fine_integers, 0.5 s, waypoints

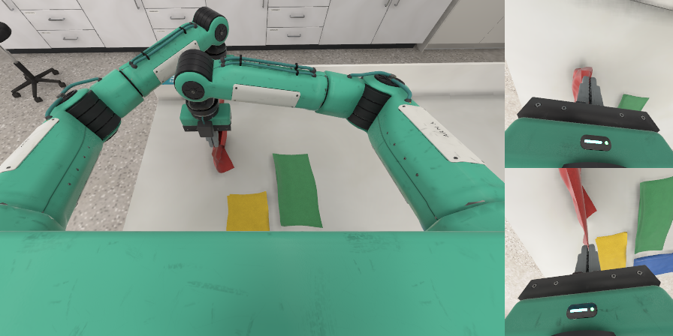R 473 107 1024, 1 -1 -100, 2 -100 1, 2. L 711 112 992, 0 1 -100, 2 -100 -1, 3. Base. Head 0 60. Camera 123 1 1493, 49 0 -87, 0 -100 0
47288,10749,102432,31360,346,87,181,71135,11153,99173,-31272,-346,61,257,0,0,0,8,10487

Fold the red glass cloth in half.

47112,3919,106872,31324,338,16,0,71062,4451,103523,-31288,-345,54,412,-9,23,1,8,10463
